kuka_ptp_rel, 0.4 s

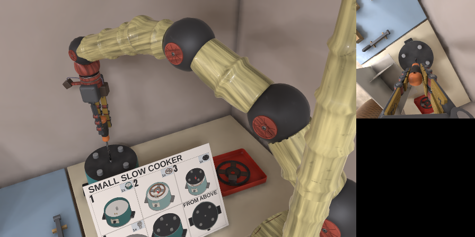R joints -22 41 16 55 -1 70 146, 732 275 301, -3 -2 -100, 83 -56 -1, 31. Torso joints 273. Base. Camera -181 456 976, 71 -37 -59, -48 -87 -4

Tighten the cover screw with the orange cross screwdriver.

PTP_REL {A1 -0.05, A2 -0.70, A3 -0.14, A4 0.26, A5 -0.10, A6 0.30, A7 -6.33}
GRIP(21.5)
